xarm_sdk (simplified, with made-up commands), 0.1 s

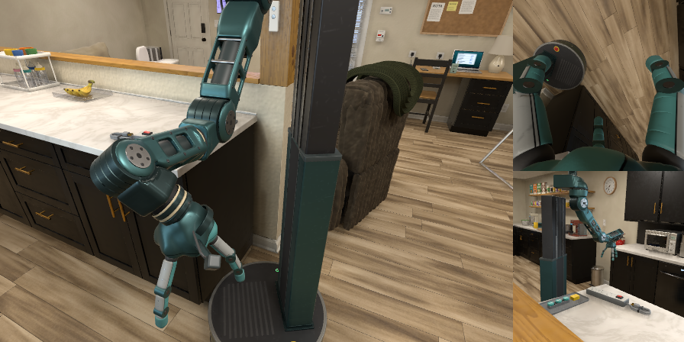R 222 448 68, 0 0 -100, 100 0 0, 148, tips 0 -84 153, 73 42 153, -73 42 153. Base. Camera 151 809 491, -10 -86 -49, -99 11 1
arm.set_servo_cartesian([221.7, 447.7, 67.7, -179.9, 0.0, 90.0])
arm.set_gripper_position(850)
arm.move_thumb(0.0, -84.1, 152.5)
arm.move_index(72.7, 42.0, 152.6)
arm.move_middle(-72.7, 42.0, 152.6)
base.move(0.0, 0.0, 0.0)

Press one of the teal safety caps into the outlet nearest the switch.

arm.set_servo_cartesian([220.7, 448.2, 67.8, -180.0, 0.0, 90.0])
base.move(0.0, 0.0, -1.9)
